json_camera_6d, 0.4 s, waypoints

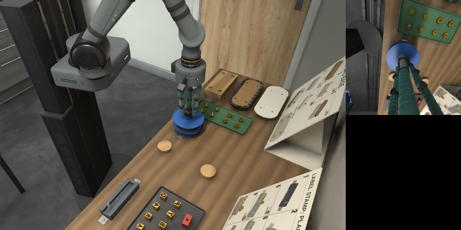R 59 -20 983, 1 75 67, 93 -25 27, 34. Base. Camera 746, -1 -74 -67
{"arm": {"position": [0.059, -0.020, 0.983], "rotation": [-0.368, -0.619, 0.694, 0.930, -0.249, 0.270], "gripper": 0.034}, "base": [0.000, 0.000, 0.000]}

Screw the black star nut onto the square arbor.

{"arm": {"position": [0.059, -0.019, 0.984], "rotation": [-0.001, -0.667, 0.745, 1.000, -0.003, -0.001], "gripper": 0.024}, "base": [0.000, 0.000, 0.000]}
